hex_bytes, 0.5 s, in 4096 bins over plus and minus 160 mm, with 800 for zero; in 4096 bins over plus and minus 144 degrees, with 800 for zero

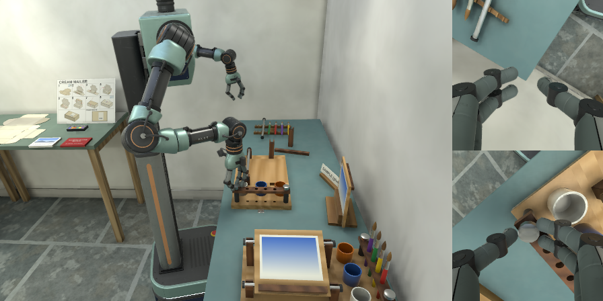R -3 667 943, -1 100 0, 64 0 77, 22, tips 0 -20 144, 12 18 146, -12 20 146. L 26 575 1700, 14 99 6, -92 15 -36, 22, tips 0 20 146, 12 -19 147, -12 -19 146. Base. Camera 767, -3 48 88, 100 6 0

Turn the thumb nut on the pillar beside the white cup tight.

7FC80A7FF7FB7FC7FADA080080881280081E80F8007DA802800800800800800800D40800800800800800800800800800800800800
